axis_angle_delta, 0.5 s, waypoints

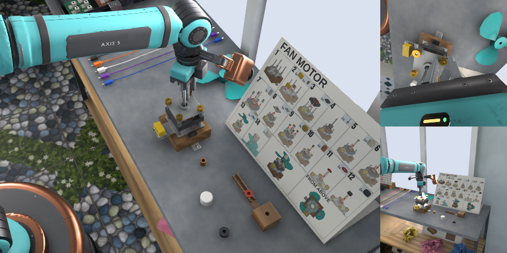R 697 159 129, 0 -1 -100, 66 75 -1, 25. Camera 542 -517 926, 13 57 -81, 97 -23 0

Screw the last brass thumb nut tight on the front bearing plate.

position: 0.0 0.0 0.0; rotation: 0.01 0.00 1.00 72.5
